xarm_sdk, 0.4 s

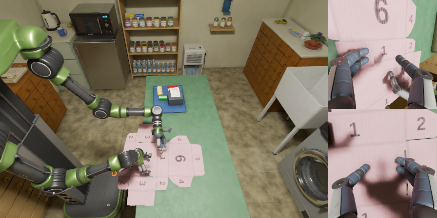R 533 -50 862, 37 -6 -93, -3 -100 5, 60, tips 0 -38 145, 12 38 147, -12 39 146. L 625 47 898, 20 -55 -81, -17 -83 52, 60, tips 0 39 145, 12 -38 147, -12 -39 147. Base. Camera 643 -489 1870, 0 67 -74, 100 -1 -1
right.set_servo_cartesian([533.0, -49.6, 861.9, 176.9, -22.1, -0.6])
right.set_gripper_position(402)
right.move_thumb(0.0, -38.4, 145.1)
right.move_index(11.5, 37.9, 146.5)
right.move_middle(-11.5, 38.9, 146.0)
left.set_servo_cartesian([624.5, 47.4, 898.1, 147.2, -15.1, -2.3])
left.set_gripper_position(405)
left.move_thumb(0.0, 38.9, 145.4)
left.move_index(11.5, -37.8, 146.8)
left.move_middle(-11.5, -38.8, 146.7)
base.move(0.0, 0.0, 0.0)

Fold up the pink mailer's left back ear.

right.set_servo_cartesian([533.4, -50.5, 853.3, 176.5, -21.9, -0.6])
right.set_gripper_position(414)
right.move_thumb(0.0, -41.4, 146.1)
right.move_index(11.5, 37.6, 146.4)
right.move_middle(-11.5, 36.0, 147.0)
left.set_servo_cartesian([622.7, 66.5, 920.8, 147.0, -15.2, -2.1])
left.set_gripper_position(400)
left.move_thumb(0.0, 39.1, 145.4)
left.move_index(11.5, -38.3, 146.3)
left.move_middle(-11.5, -36.7, 146.7)
base.move(0.1, 0.0, 0.0)
